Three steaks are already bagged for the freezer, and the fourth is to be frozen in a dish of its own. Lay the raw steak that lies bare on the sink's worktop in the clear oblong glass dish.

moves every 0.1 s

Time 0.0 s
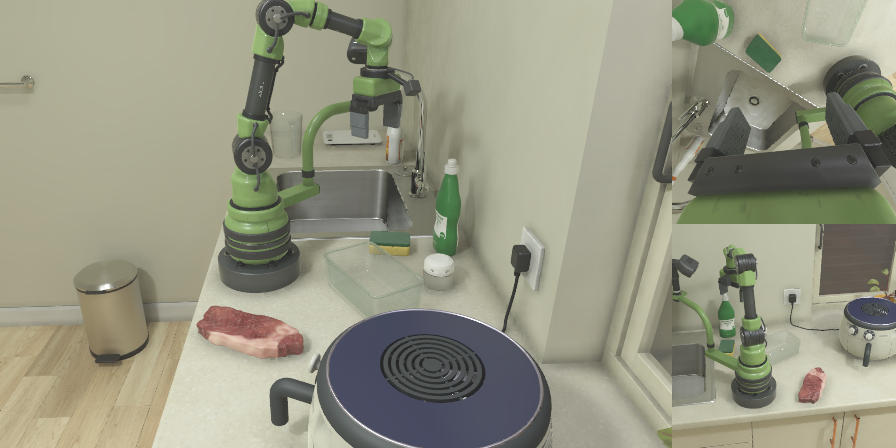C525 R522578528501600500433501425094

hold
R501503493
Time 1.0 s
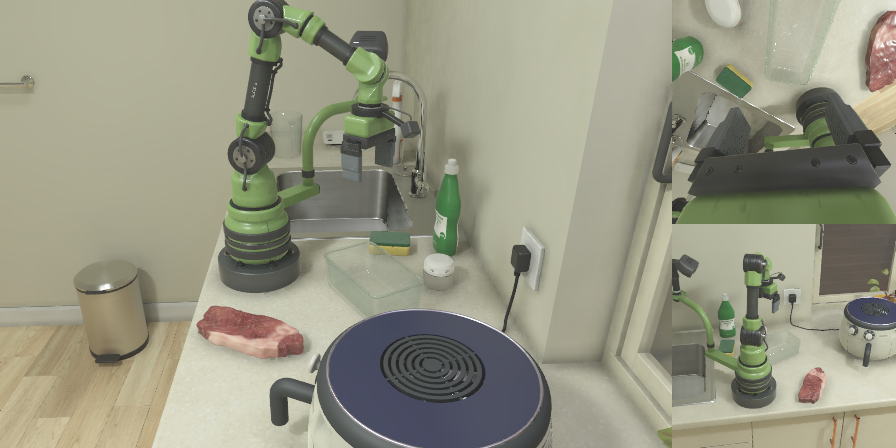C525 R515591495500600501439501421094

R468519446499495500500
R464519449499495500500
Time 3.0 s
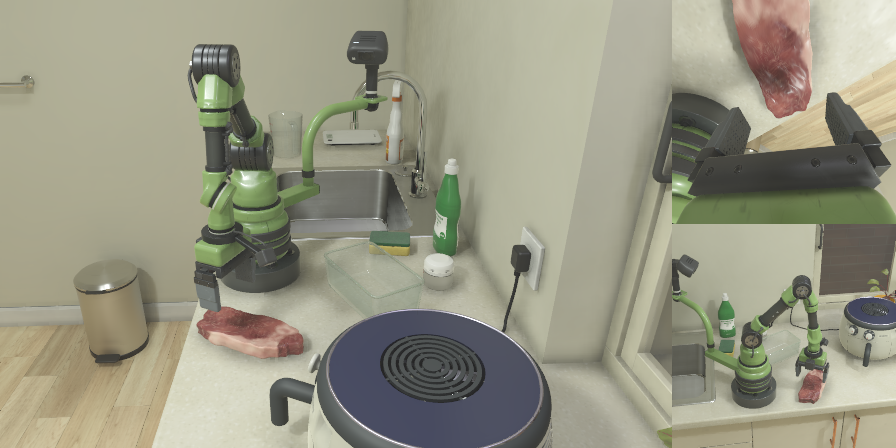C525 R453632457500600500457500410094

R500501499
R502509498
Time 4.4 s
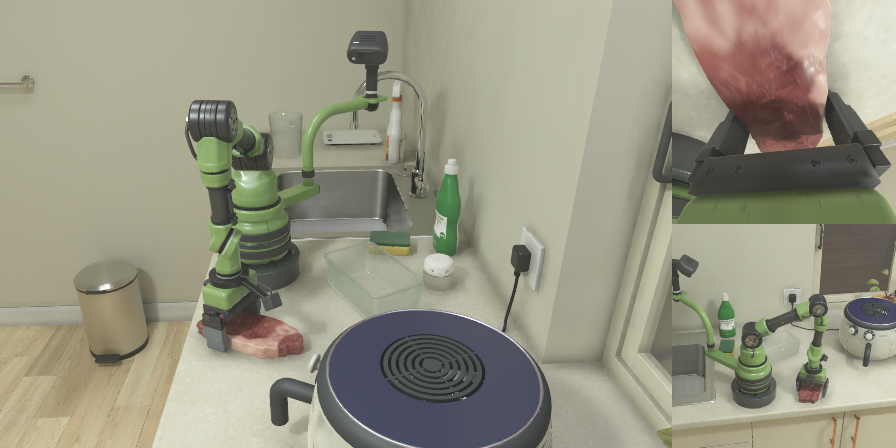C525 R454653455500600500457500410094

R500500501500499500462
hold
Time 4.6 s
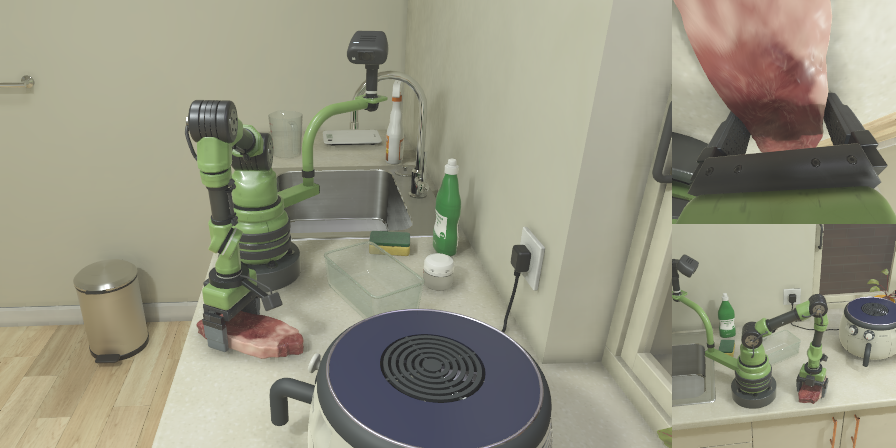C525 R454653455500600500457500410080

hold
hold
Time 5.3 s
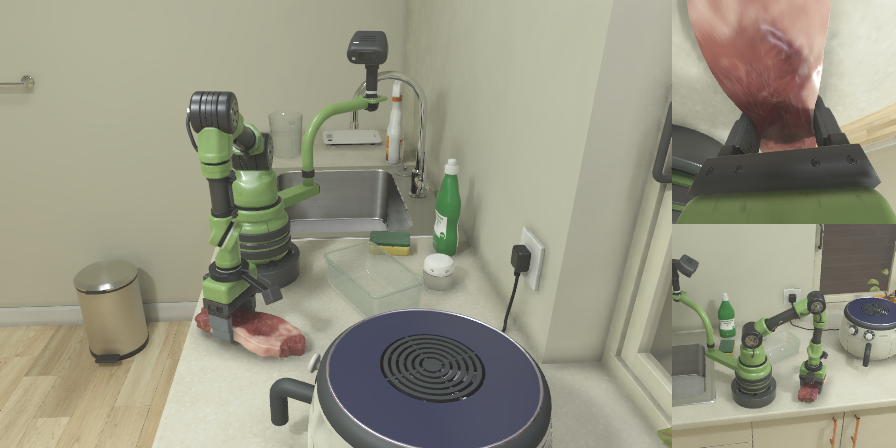C525 R455648455500600500457500410060

R506450499500505500500
R515442500500508500500
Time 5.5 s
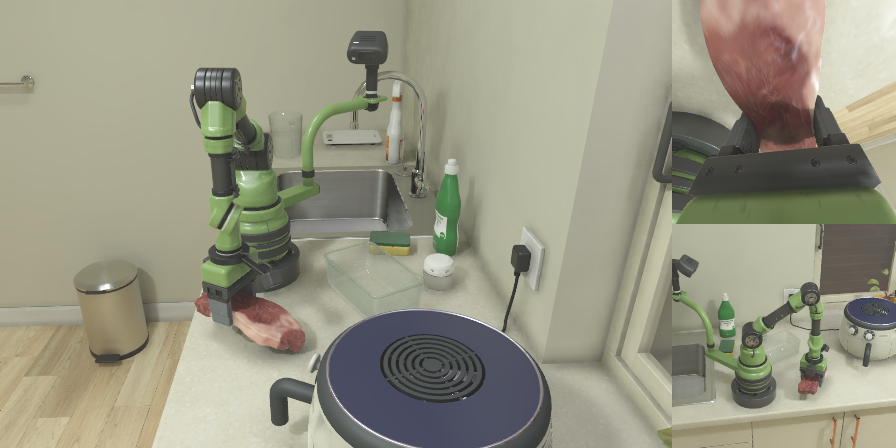C525 R456639455500600500454500411060

R524441501500511500500
R537446504500513500500
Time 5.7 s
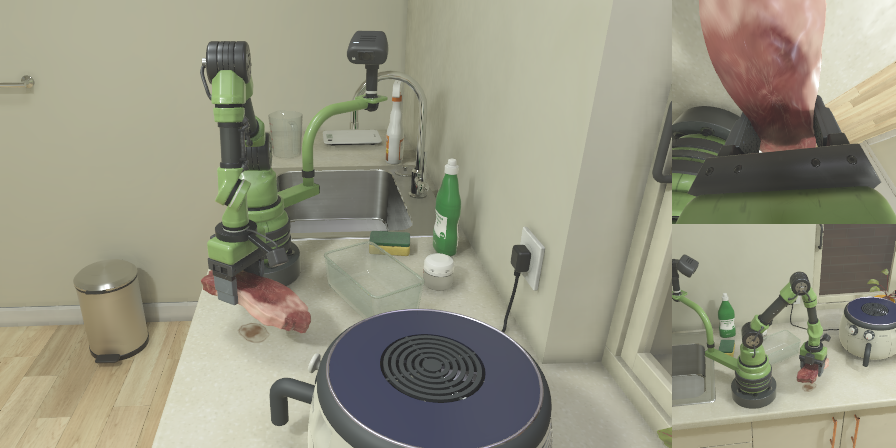C525 R461628455499600500448499415060

R546455507500514499500
R554466513500514499500
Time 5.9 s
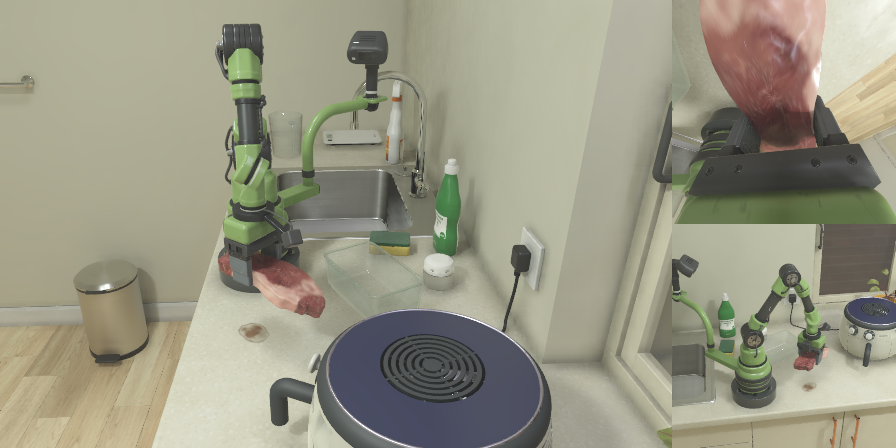C525 R469620457499600500441499420060

R558475519500513499500
R560483526500513499500
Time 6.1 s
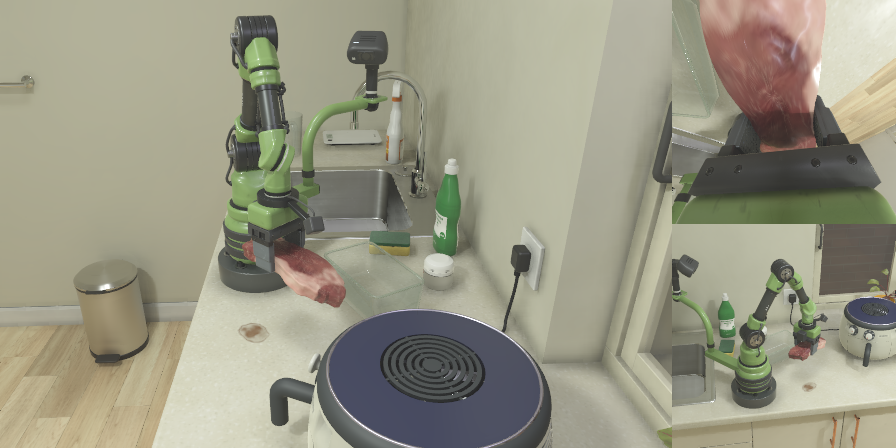C525 R479616461499600500434499425060

R559489531500514499500
R556494537500514498500
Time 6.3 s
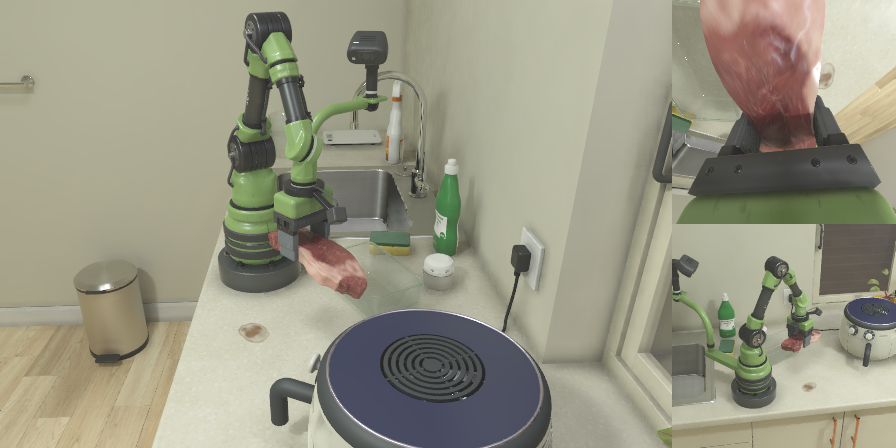C525 R490615466498600499428498431060

R552497542500514498500
R547500546500513498500
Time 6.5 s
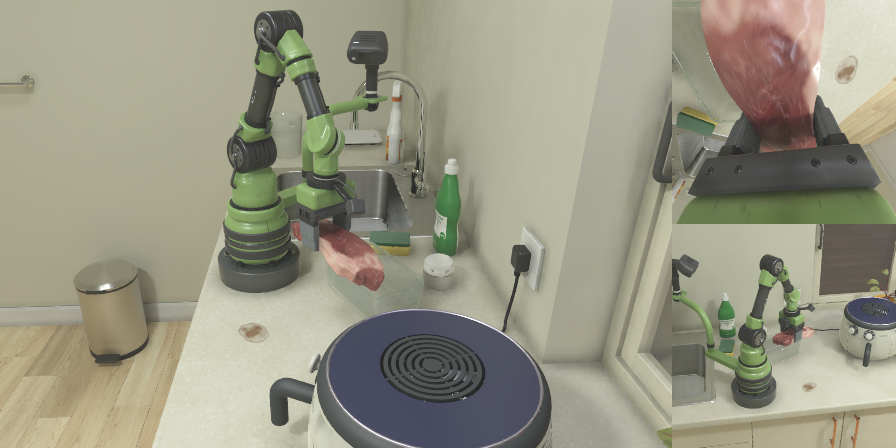C525 R499614474499600499422499437060

R542503548501513499500
R533505545501511499500
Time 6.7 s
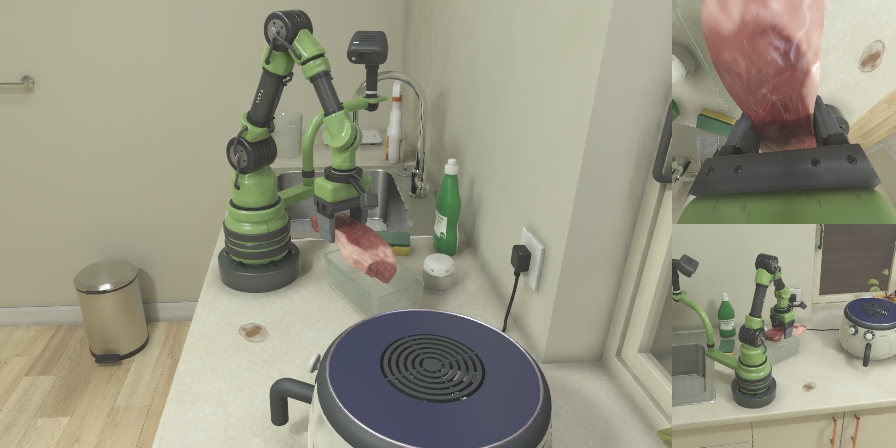C525 R506615482499600499418499443060

R524506538501509499500
R514505524
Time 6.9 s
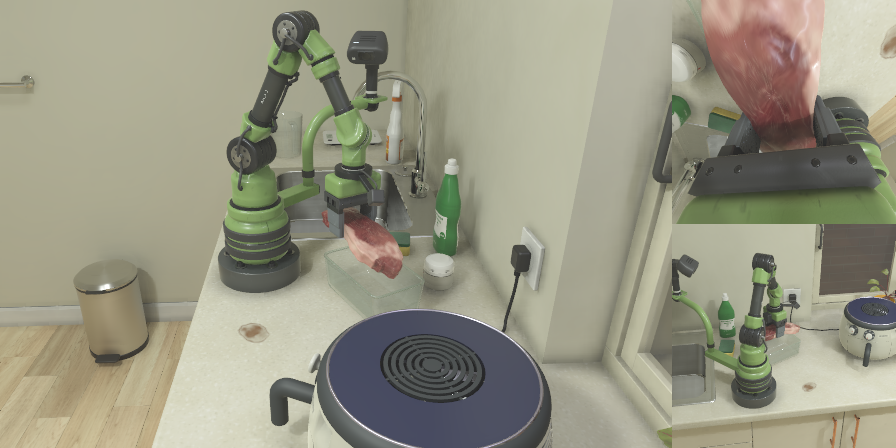C525 R509616489499600500415499447060

R507503511500503499500
R503501503
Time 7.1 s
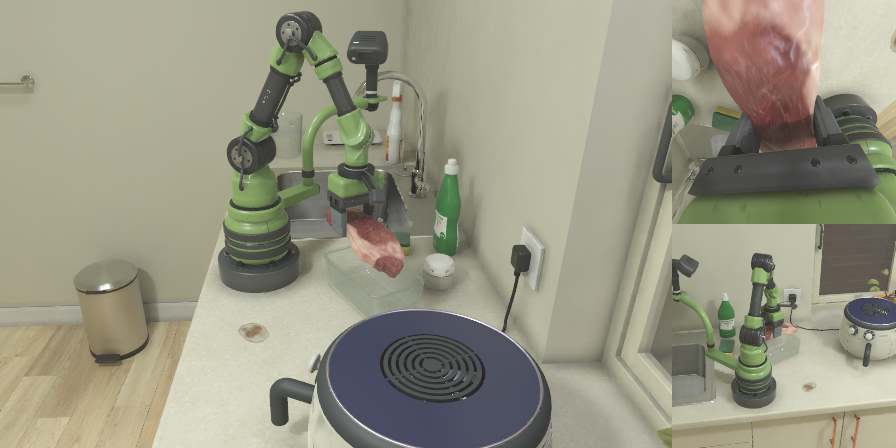C525 R510617490500600500414500448060

hold
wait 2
R503502509
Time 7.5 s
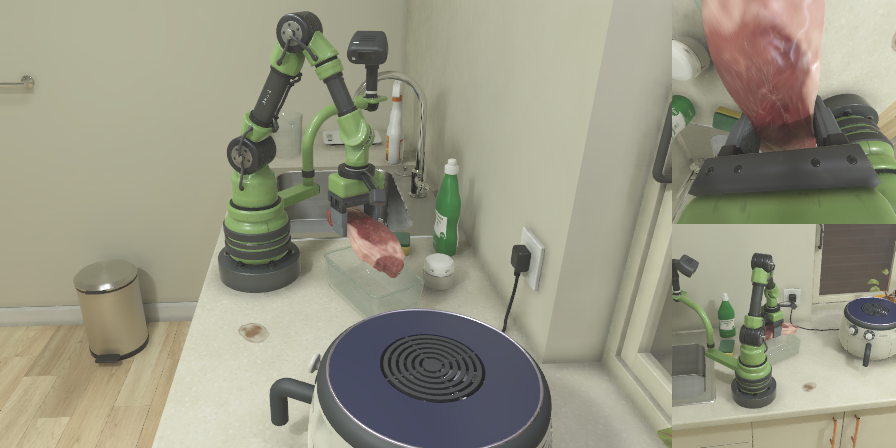C525 R510617490500600500414500449060

R505506518500501500500
R505513519
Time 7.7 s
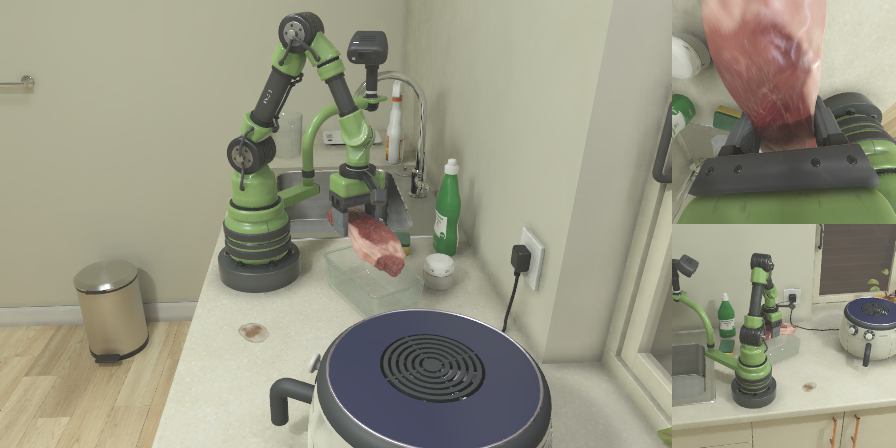C525 R511618493500600500414500449060

R504520514
R503525505
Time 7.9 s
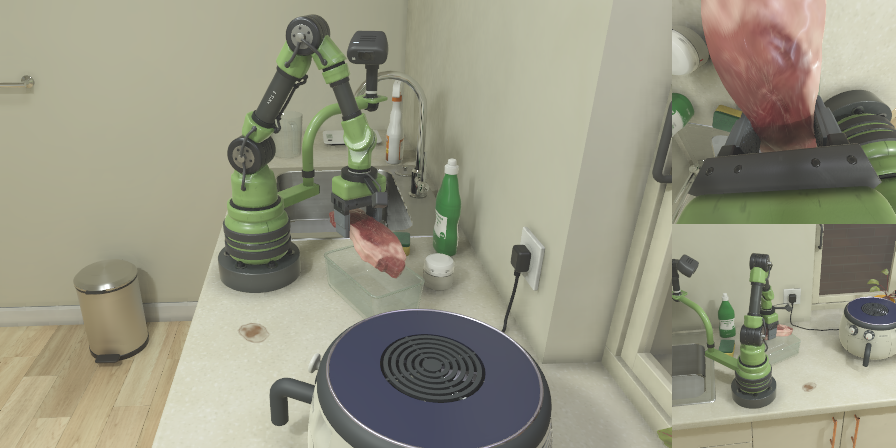C525 R512621496500600500414500449060

R503526498
R504526493
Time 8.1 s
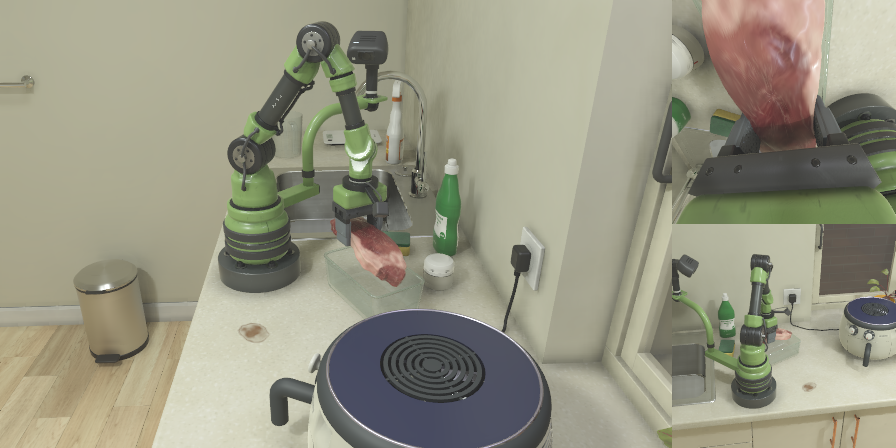C525 R513626496499600500414500449060

R505526492
R504527493
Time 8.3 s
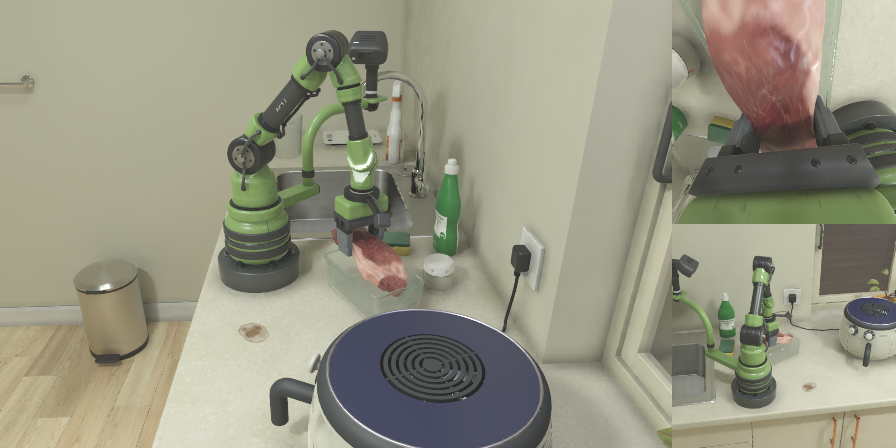C525 R513631495500600500414500449060

R502527496
R501527498
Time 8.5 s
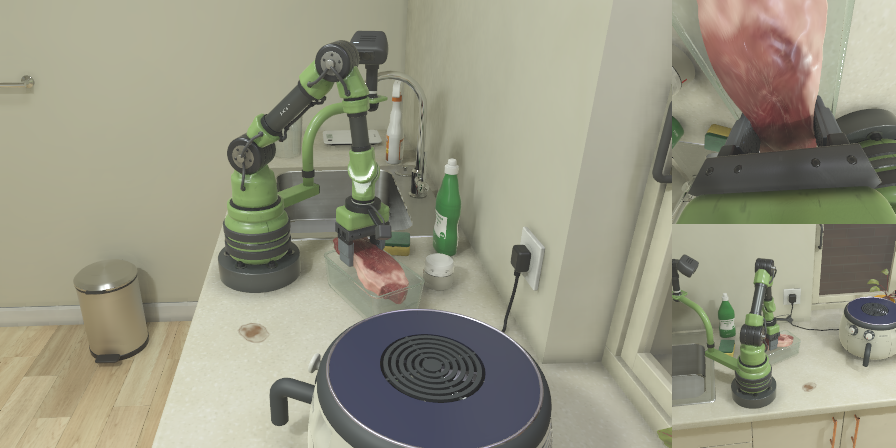C525 R514636494499600500414500449060

R501527499
R500524500
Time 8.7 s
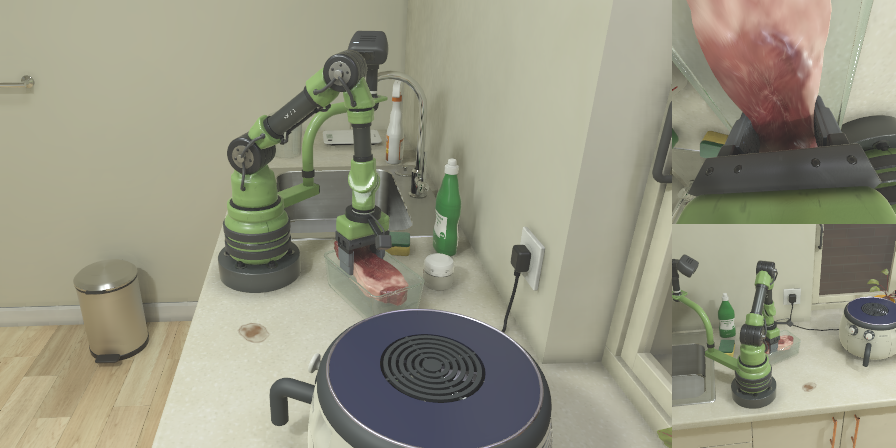C525 R514641494499600501414500449060

R500520500
R500512500
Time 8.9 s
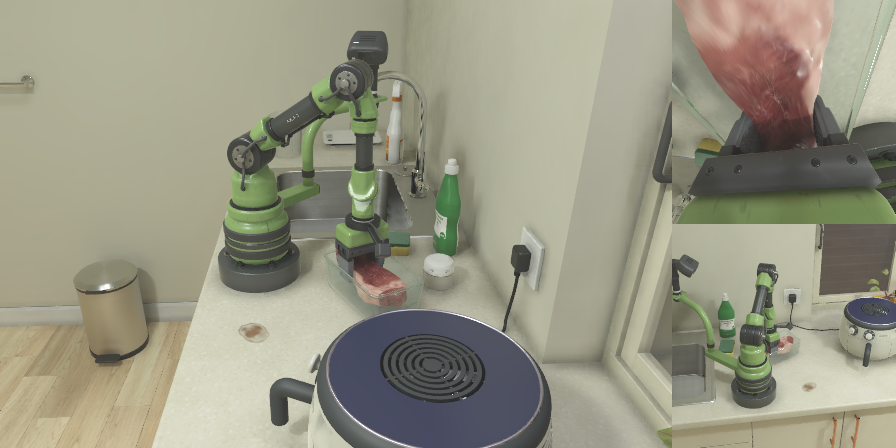C525 R514645494499600500414499450060

hold
hold
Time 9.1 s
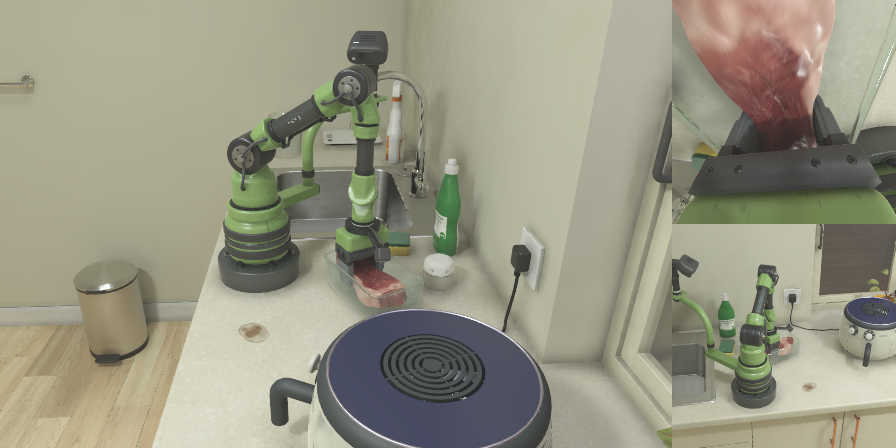C525 R514646493499600500414500450060

hold
R500500500500500499521
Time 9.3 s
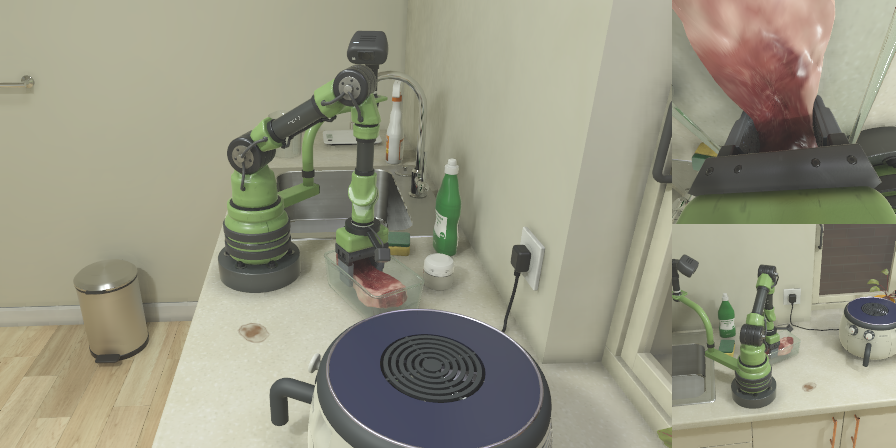C525 R514646493500600500414500450060

hold
hold
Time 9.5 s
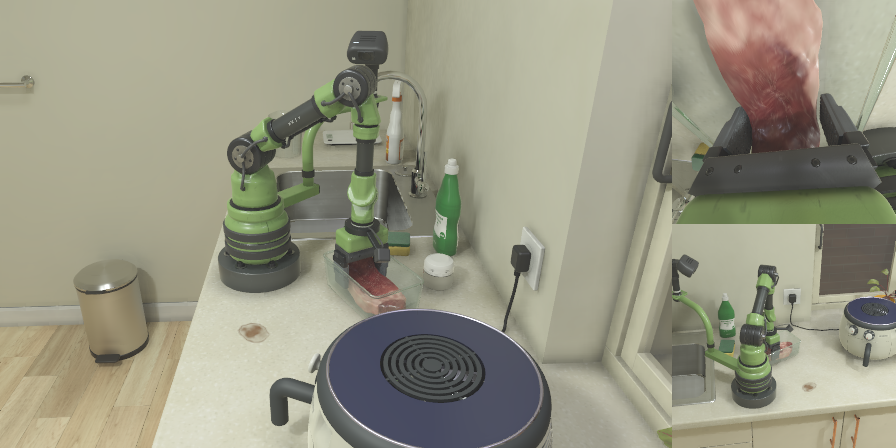C525 R514646493500600500414500450081

hold
R501499501
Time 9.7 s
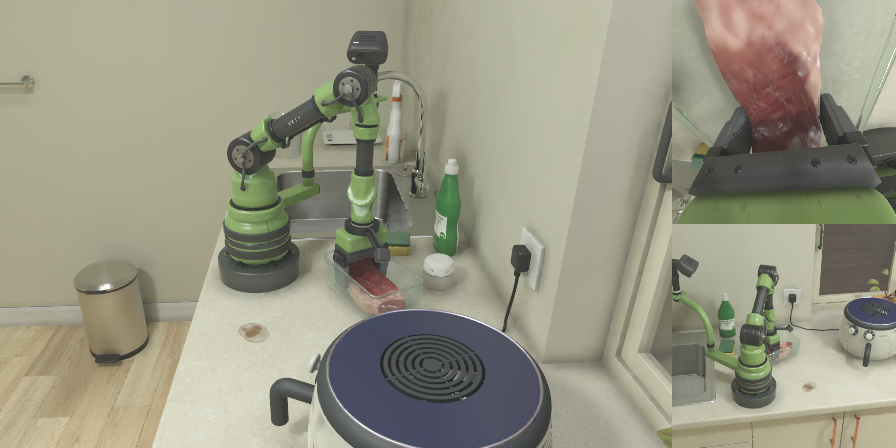C525 R514646493500600500414500450080

R501495501
R501491501500500500500
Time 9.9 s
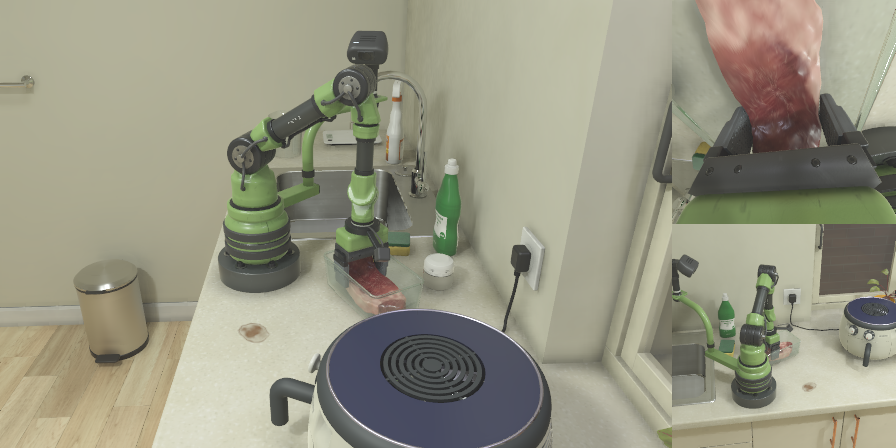C525 R514646494500600500414500450080

R501484500
R500477500
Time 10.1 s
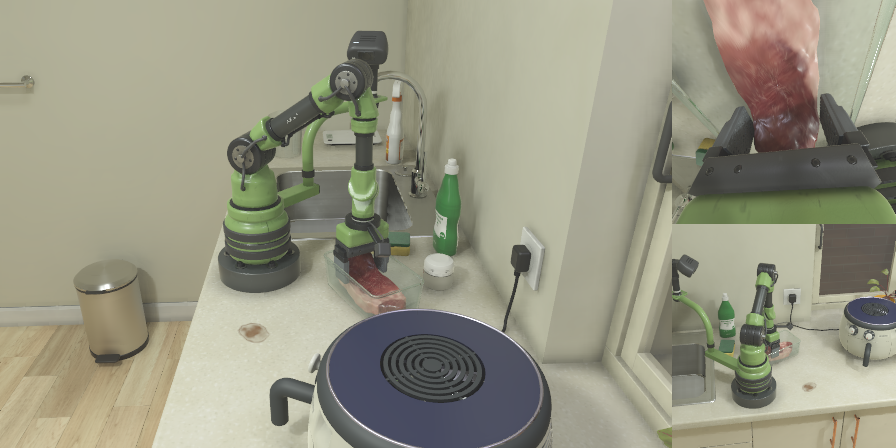C525 R514643494500600500414500450081

R500469500
R500462500
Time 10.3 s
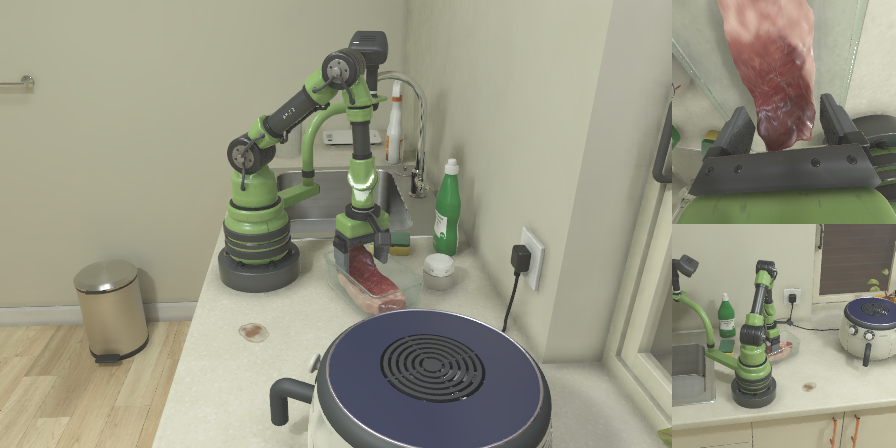C525 R514637494500600500414500450081

R500455500
R500451500
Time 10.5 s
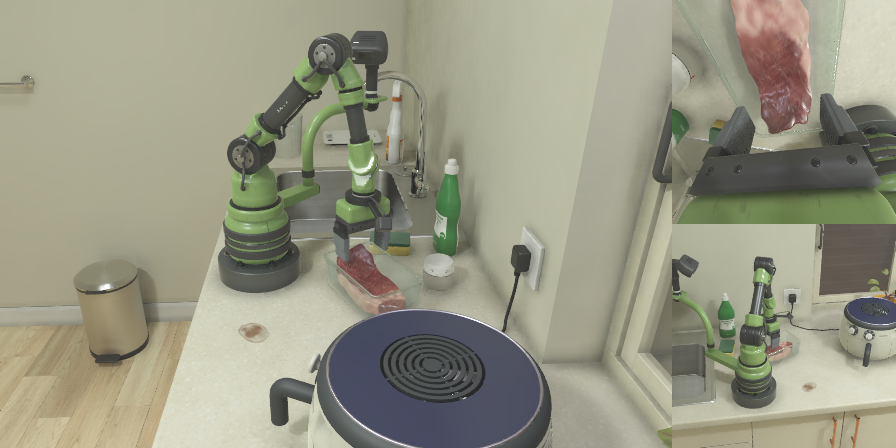C525 R514629494500600500414500450081

R500453500
R500460500500500500513
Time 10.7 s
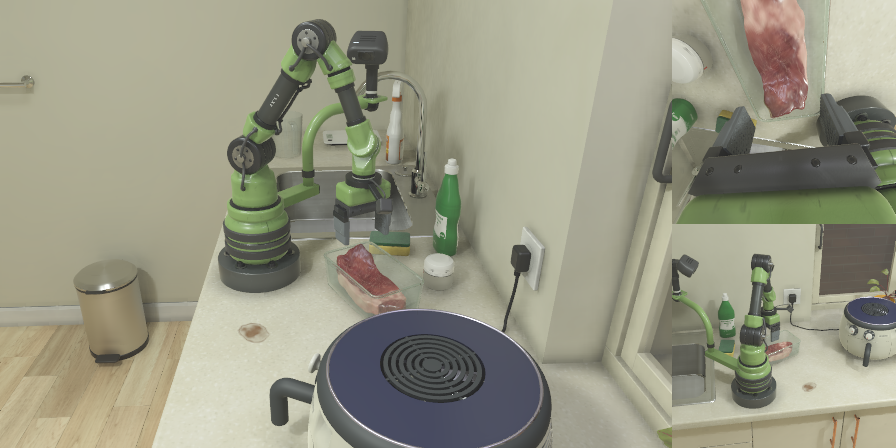C525 R514620494500600500414500450083

R500470500
R500480500
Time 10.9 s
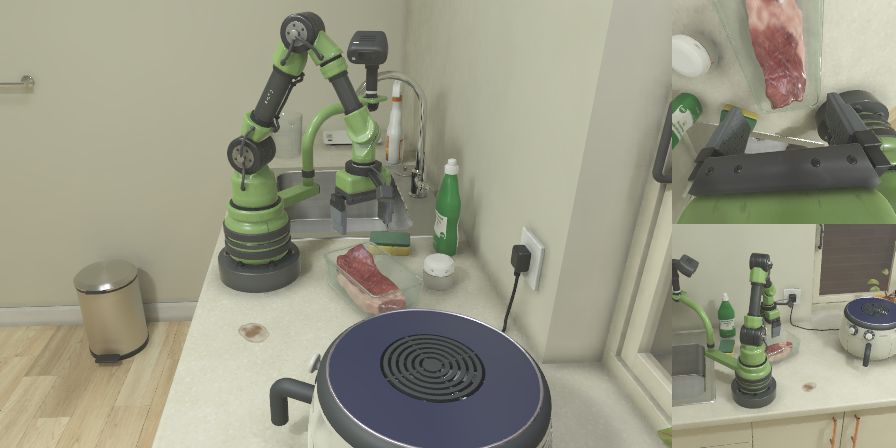C525 R514615494501600500414501450094

R500489499
hold
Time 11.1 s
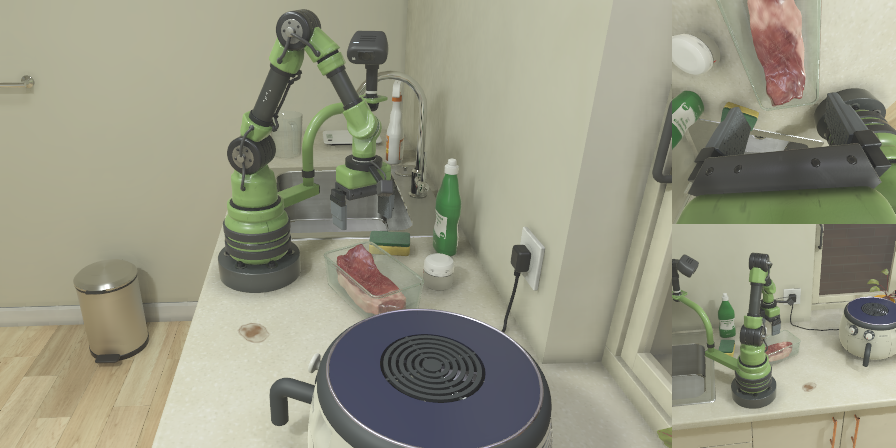C525 R514613494500600500414500449094

hold
hold
